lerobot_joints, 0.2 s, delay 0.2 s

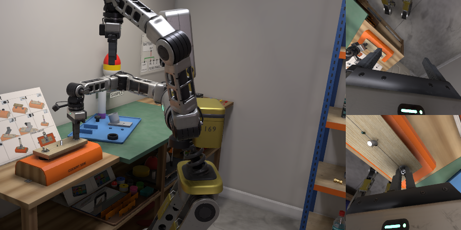R joints 95 40 -94 93 -86 89 26, 477 -177 116, -1 1 -100, 45 -89 -1, 12. L joints 168 22 -124 74 155 -115 44, 308 147 514, 0 0 -100, 0 100 0, 110. Torso joints 406. Base. Camera 241 1430 696, -11 -95 -28, -99 10 7
{"right_j1.pos": 94.8, "right_j2.pos": 39.8, "right_j3.pos": -94.0, "right_j4.pos": 93.2, "right_j5.pos": -85.7, "right_j6.pos": 88.8, "right_j7.pos": 26.3, "right_grip.pos": 11, "left_j1.pos": 167.7, "left_j2.pos": 21.9, "left_j3.pos": -124.4, "left_j4.pos": 73.6, "left_j5.pos": 155.2, "left_j6.pos": -115.3, "left_j7.pos": 44.2, "left_grip.pos": 100, "t1.pos": 406.0, "forward.pos": 0.0, "left.pos": 0.0, "turn_left.pos": 0.0}

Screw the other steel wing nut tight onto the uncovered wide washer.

{"right_j1.pos": 96.1, "right_j2.pos": 39.7, "right_j3.pos": -95.7, "right_j4.pos": 93.2, "right_j5.pos": -85.0, "right_j6.pos": 87.9, "right_j7.pos": 81.3, "right_grip.pos": 0, "left_j1.pos": 167.7, "left_j2.pos": 21.8, "left_j3.pos": -124.4, "left_j4.pos": 73.5, "left_j5.pos": 155.2, "left_j6.pos": -115.4, "left_j7.pos": 44.2, "left_grip.pos": 100, "t1.pos": 405.4, "forward.pos": 0.0, "left.pos": 0.0, "turn_left.pos": 0.0}
